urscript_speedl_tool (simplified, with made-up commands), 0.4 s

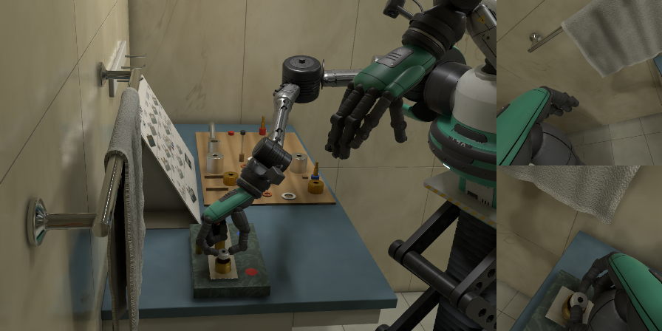R -19 602 942, 6 96 -28, -98 0 -20, 9, tips 18 29 107, 18 63 109, 7 45 63, -10 43 56, -22 42 51. L 182 267 734, 0 100 0, 89 0 45, 96, tips 15 12 123, 21 -106 124, 4 -106 125, -13 -107 122, -28 -104 102. Base. Camera 669, 2 39 92, 100 -5 0

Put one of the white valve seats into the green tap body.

right: speedl(in_tool([-0.005, 0.000, 0.025, 0.00, 0.01, 0.01]), a=5)
right: rq_move(255)
right: set_thumb([0.000, 0.000, 0.000])
right: set_index([0.000, 0.000, 0.000])
right: set_middle([0.000, 0.000, 0.000])
right: set_ring([0.000, 0.000, 0.000])
right: set_little([0.000, 0.000, 0.000])
left: speedl(in_tool([0.000, 0.000, 0.000, 0.00, 0.00, 0.00]), a=5)
left: rq_move(0)
left: set_thumb([0.000, 0.000, 0.000])
left: set_index([0.000, 0.000, 0.000])
left: set_middle([0.000, 0.000, 0.000])
left: set_ring([0.000, 0.000, 0.000])
left: set_little([0.000, 0.000, 0.000])
set_base([0.000, 0.000, 0.000])
